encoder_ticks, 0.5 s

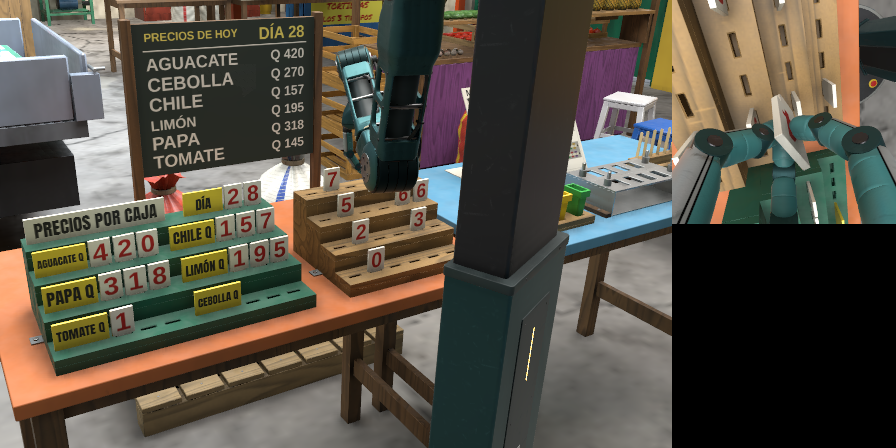R joints 39 5 123 -20 -95 -165, 311 -250 228, -12 -2 -99, -44 90 4, 2, tips 0 -7 151, 12 7 152, -5 3 151. Torso joints 827. Base. Camera -473 965 709, 53 -75 -39, -81 -59 2
2487,2107,3450,1817,967,170,2,0,-7,151,12,7,152,-5,3,151,827,0,0,2048

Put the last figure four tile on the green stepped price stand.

2223,2074,3538,1732,840,315,3,0,6,144,-8,-5,139,12,-8,138,827,0,0,2048
